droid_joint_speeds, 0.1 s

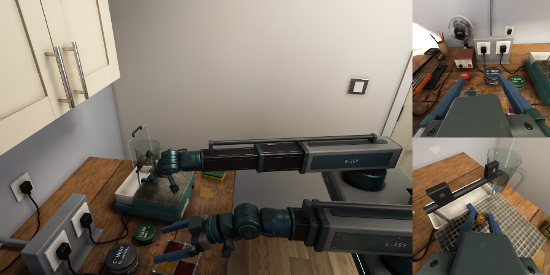R joints -13 123 161 -40 -69 67, 831 -134 122, 48 -51 -71, -73 -69 0, 32. L joints 5 2 15 -1 -25 2, 682 222 192, 90 8 -42, 9 -100 1, 80. Torso joints 664. Camera 496 663 778, 13 -86 -49, -99 -15 0

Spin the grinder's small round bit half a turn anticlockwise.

[0.00, -0.001, -0.001, 0.00, 0.00, 0.00, 0.85, 0.00, -0.001, 0.000, -0.01, 0.00, 0.01, 0.00, 0.000]
